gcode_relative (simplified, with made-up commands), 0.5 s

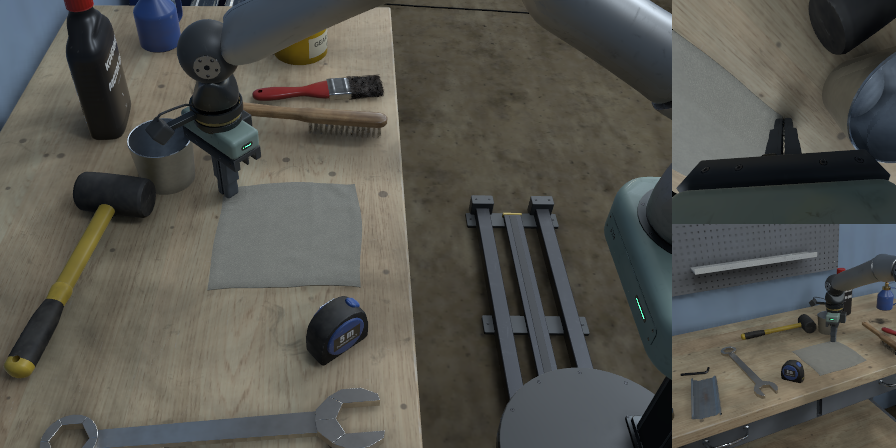R 704 -62 914, 1 0 -100, 73 -68 0, 2. Camera 533 699 1600, 1 -71 -71, -100 -2 0

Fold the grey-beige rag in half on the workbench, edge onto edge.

G91 G1 X-2.0 Y2.9 Z0.0 A0.0 B0.0 C0.0 S4.9
